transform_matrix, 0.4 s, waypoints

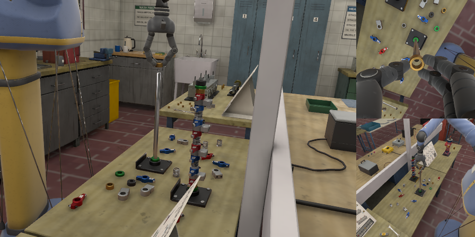R 590 -303 466, 0 0 -100, -100 -9 0, 18, tips 0 -22 176, 15 23 178, -15 16 176. Base. Camera 650 -1614 602, 2 96 -28, 100 -1 6
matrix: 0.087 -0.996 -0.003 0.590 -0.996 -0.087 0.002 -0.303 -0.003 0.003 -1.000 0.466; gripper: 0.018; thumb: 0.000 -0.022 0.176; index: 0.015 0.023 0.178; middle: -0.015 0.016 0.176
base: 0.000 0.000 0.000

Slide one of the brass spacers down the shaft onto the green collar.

matrix: 0.050 -0.984 -0.170 0.592 -0.906 -0.116 0.406 -0.308 -0.420 0.134 -0.898 0.359; gripper: 0.003; thumb: 0.000 -0.015 0.175; index: 0.015 0.013 0.175; middle: -0.015 0.015 0.176
